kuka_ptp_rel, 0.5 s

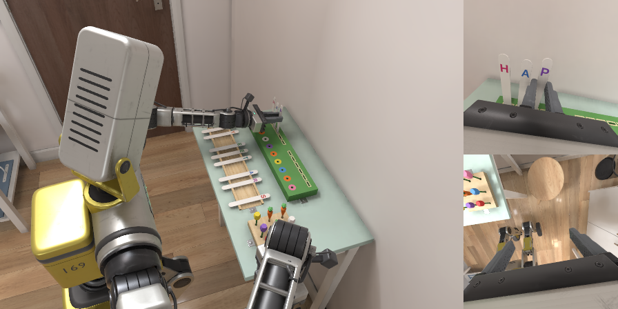R joints -11 114 34 128 122 -91 48, 298 -286 261, 0 0 -100, 0 -100 0, 110. L joints 38 54 -46 83 -7 -16 72, 654 364 112, 98 -7 -19, -7 -100 0, 17. Torso joints 352. Base. Camera 114 -502 947, 26 64 -72, 93 -37 1

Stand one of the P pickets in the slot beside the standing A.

L: PTP_REL {A1 -1.42, A2 -1.07, A3 1.37, A4 -0.95, A5 -1.54, A6 0.77, A7 0.17}
L: GRIP(0.0)
